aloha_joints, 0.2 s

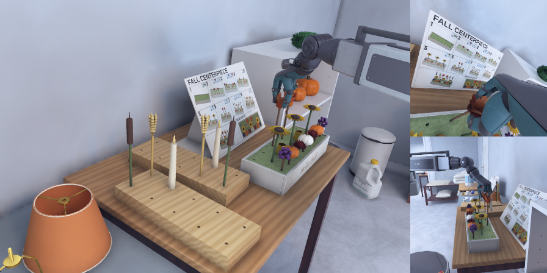R joints 53 90 62 -5 -53 8, 442 -524 229, 0 0 -100, 50 -87 0, 31, tips 15 21 122, 24 66 123, 7 67 123, -9 30 74, -18 32 66. Torso joints 689. Base. Camera 509 574 579, 14 -89 -42, -98 -19 9
[0.929, 1.571, 0.062, -0.088, -0.928, 0.147, 0.33, 0.015, 0.021, 0.122, 0.024, 0.066, 0.123, 0.007, 0.067, 0.123, -0.009, 0.030, 0.074, -0.018, 0.032, 0.066, 0.689, 0.000, 0.000, 0.000]

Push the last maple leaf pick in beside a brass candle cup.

[0.929, 1.569, 0.061, -0.089, -0.926, 0.147, 0.35, 0.015, 0.020, 0.122, 0.024, 0.067, 0.123, 0.007, 0.068, 0.123, -0.009, 0.030, 0.075, -0.017, 0.032, 0.067, 0.689, 0.000, 0.000, 0.000]
